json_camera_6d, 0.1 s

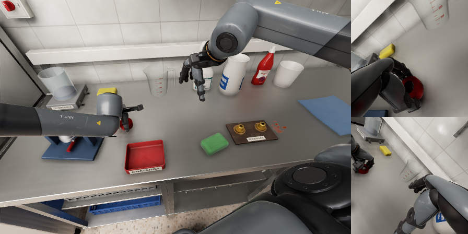R 57 -100 495, 0 70 72, -45 -64 63, 96, tips 17 -13 122, 29 106 123, 6 107 125, -18 107 121. L -227 27 661, 0 70 71, 38 66 -65, 53, tips 17 -11 124, 27 -81 125, 6 -80 125, -14 -43 56. Base. Head -24 46. Camera 512, 0 -70 -72
{"right": {"position": [0.057, -0.100, 0.495], "rotation": [-0.895, 0.322, -0.307, -0.445, -0.641, 0.625], "gripper": 0.096, "thumb": [0.017, -0.013, 0.122], "index": [0.029, 0.106, 0.123], "middle": [0.006, 0.107, 0.125], "ring": [-0.018, 0.107, 0.121]}, "left": {"position": [-0.227, 0.027, 0.661], "rotation": [0.927, -0.268, 0.263, 0.375, 0.660, -0.651], "gripper": 0.053, "thumb": [0.017, -0.011, 0.124], "index": [0.027, -0.081, 0.125], "middle": [0.006, -0.080, 0.125], "ring": [-0.014, -0.043, 0.056]}, "base": [0.000, 0.000, 0.000], "head": [-0.415, 0.802]}

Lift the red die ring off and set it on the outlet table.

{"right": {"position": [0.057, -0.100, 0.495], "rotation": [-0.895, 0.322, -0.307, -0.445, -0.641, 0.625], "gripper": 0.096, "thumb": [0.017, -0.013, 0.122], "index": [0.029, 0.106, 0.124], "middle": [0.006, 0.107, 0.125], "ring": [-0.018, 0.107, 0.121]}, "left": {"position": [-0.227, 0.026, 0.660], "rotation": [0.924, -0.274, 0.269, 0.384, 0.657, -0.649], "gripper": 0.055, "thumb": [0.017, -0.010, 0.124], "index": [0.027, -0.083, 0.125], "middle": [0.006, -0.082, 0.125], "ring": [-0.013, -0.043, 0.057]}, "base": [0.000, 0.000, 0.000], "head": [-0.412, 0.801]}
